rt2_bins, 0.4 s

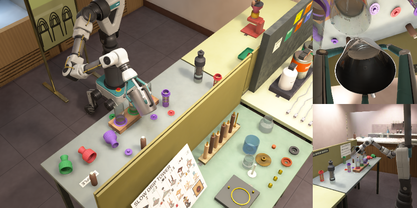R 735 -396 195, 74 -13 -66, 57 65 51, 96, tips 0 -54 199, 48 26 199, -46 28 200. Base. Camera 1649 -1283 1546, -46 50 -73, 74 67 -1

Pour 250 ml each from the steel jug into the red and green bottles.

0 128 128 128 128 128 128 137 128 128 128 128 128 128 128 128 128 128 128 128
